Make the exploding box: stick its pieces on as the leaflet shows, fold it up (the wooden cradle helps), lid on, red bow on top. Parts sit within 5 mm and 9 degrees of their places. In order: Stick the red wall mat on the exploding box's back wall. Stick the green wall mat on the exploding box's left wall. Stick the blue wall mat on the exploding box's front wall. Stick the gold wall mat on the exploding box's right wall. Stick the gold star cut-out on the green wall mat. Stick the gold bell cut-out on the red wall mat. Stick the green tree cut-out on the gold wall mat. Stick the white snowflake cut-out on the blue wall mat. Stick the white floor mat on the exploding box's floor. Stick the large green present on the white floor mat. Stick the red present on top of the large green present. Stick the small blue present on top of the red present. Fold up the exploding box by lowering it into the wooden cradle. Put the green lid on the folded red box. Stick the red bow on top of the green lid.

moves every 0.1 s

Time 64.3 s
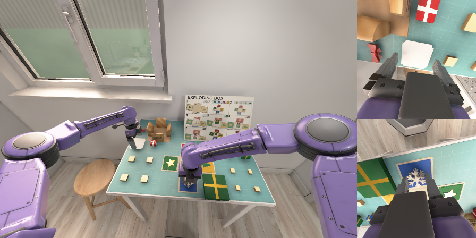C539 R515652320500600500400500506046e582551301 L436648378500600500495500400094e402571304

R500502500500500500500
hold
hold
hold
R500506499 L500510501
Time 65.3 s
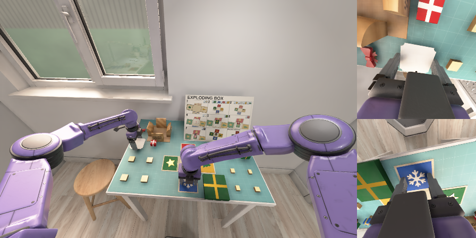C539 R514655320500600500400500506055e581553302 L436654378500600500495500400083e404573305

R500494500
hold
hold
hold
R500500500500500500467
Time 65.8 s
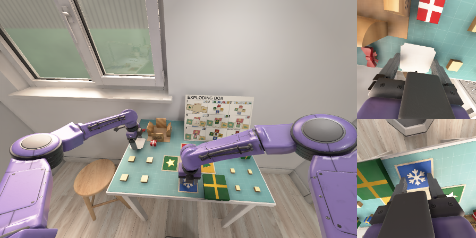C539 R514654320500600500400500506055e581552301 L436654378500600500495500400083e403573305

hold
hold
hold
R500501499
R500505499
R500509499 L500500500
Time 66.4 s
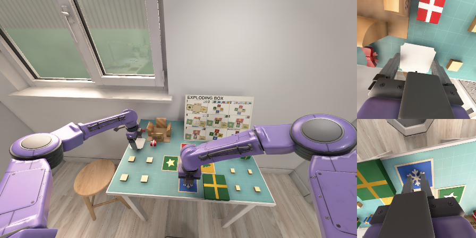C539 R514655320500600500400500506022e581552301 L436654378500600500495500400083e403573305

R500509500
hold
hold
hold
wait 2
R501485501 L500482500
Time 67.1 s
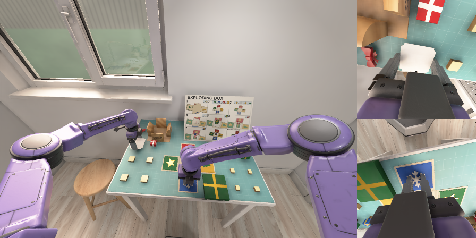C539 R514656320500600500400500506022e581553302 L436654379500600500495500400083e403574305

R503467502500502500500e511484490 L501463500
R514448507500508500500e523474481 L504438499
R530442512500516500523 L512426494
R551455522500528500500 L530428487e501469494
R568474529500537500540 L549440479e507471497
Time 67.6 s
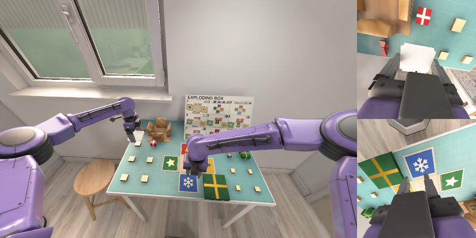C539 R520641322500600500401500516039e590544295 L438635378500600500495500400083e402564303

R579490534499544500522 L567462472e514477502
R583498536500546500500 L577480467
R584499537500547500500 L582493464
R584500537500546499500e530505479 L583499463e533486512
R584500537500546499500e525507483 L583502463e538489513
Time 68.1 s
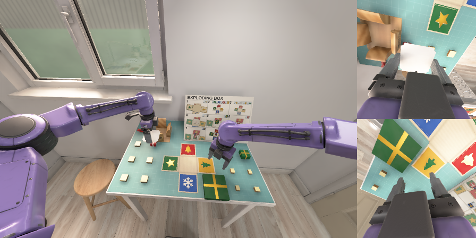C539 R553637338499600500432499573068e606543284 L468622365499600500495500400083e411555305

R584501537500546499500e521509487 L583507463e543493514
R584501537500547499500 L580519465e546499515
R583501536500546500500 L574533467e548507515
R575504532500540499500 L566550471e547517515
R563508527500532499500 L558560474e546524514
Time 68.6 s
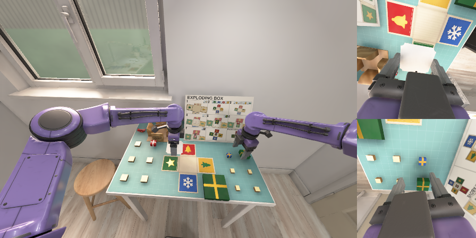C539 R583637351499600500482500598068e612548281 L497629353499600500495500400083e429555311

R541512518500520499500 L549562479e542529512
R521513510 L540556482e536529509
R507510503 L527542488
L514528494
L504515498
